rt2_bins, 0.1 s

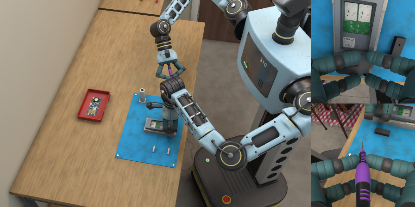R 349 -188 81, 1 75 -66, 98 -13 -13, 3, tips 18 -10 107, 19 9 108, -19 5 109, -19 -4 109. L 412 -34 19, 0 0 -100, -38 -93 0, 4, tips 19 10 109, 19 -10 109, -19 -11 109, -19 10 109. Base. Camera 707 680 1135, -19 -59 -79, -95 31 0

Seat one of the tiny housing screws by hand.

0 128 128 128 128 128 128 255 128 128 128 128 128 128 128 128 128 128 128 128 128 128 128 128 128 128 246 128 128 128 128 128 128 128 128 128 128 128 128 128 128 128
